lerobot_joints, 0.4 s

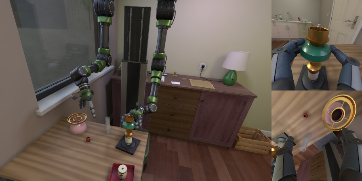R joints 6 -1 93 36 -73 115, 500 -199 940, 0 1 -100, -58 -82 -1, 126, tips 0 -75 146, 12 74 147, -12 74 147. L joints -5 1 44 122 -61 -54, 546 79 923, 97 -22 1, -22 -97 -2, 67, tips 0 42 145, 12 -39 146, -12 -44 146. Torso joints 820. Base. Camera 1175 179 1420, -91 -11 -41, -14 99 6
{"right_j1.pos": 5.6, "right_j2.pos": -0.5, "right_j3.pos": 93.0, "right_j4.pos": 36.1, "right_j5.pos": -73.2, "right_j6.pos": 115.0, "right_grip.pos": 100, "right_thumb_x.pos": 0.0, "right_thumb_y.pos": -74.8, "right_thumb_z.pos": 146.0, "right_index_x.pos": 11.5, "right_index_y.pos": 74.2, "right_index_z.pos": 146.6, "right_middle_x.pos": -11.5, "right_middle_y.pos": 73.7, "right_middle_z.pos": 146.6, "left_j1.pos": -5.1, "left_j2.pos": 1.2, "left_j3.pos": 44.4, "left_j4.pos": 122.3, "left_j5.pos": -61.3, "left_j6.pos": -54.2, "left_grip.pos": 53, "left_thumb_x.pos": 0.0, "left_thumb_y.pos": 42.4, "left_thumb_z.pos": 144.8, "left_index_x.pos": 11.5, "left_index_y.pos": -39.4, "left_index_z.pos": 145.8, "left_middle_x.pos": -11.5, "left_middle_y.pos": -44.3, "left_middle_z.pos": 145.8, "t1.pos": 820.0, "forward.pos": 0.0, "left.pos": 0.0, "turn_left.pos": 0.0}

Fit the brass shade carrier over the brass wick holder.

{"right_j1.pos": 16.9, "right_j2.pos": -2.1, "right_j3.pos": 86.3, "right_j4.pos": 35.8, "right_j5.pos": -62.8, "right_j6.pos": 115.2, "right_grip.pos": 100, "right_thumb_x.pos": 0.0, "right_thumb_y.pos": -74.7, "right_thumb_z.pos": 146.1, "right_index_x.pos": 11.5, "right_index_y.pos": 74.1, "right_index_z.pos": 146.7, "right_middle_x.pos": -11.5, "right_middle_y.pos": 74.5, "right_middle_z.pos": 146.7, "left_j1.pos": -5.2, "left_j2.pos": 1.0, "left_j3.pos": 44.7, "left_j4.pos": 122.4, "left_j5.pos": -61.2, "left_j6.pos": -54.0, "left_grip.pos": 42, "left_thumb_x.pos": 0.0, "left_thumb_y.pos": 1.1, "left_thumb_z.pos": 132.3, "left_index_x.pos": 11.5, "left_index_y.pos": -9.7, "left_index_z.pos": 139.5, "left_middle_x.pos": -11.5, "left_middle_y.pos": -7.0, "left_middle_z.pos": 136.6, "t1.pos": 820.1, "forward.pos": 0.0, "left.pos": 0.0, "turn_left.pos": 0.0}
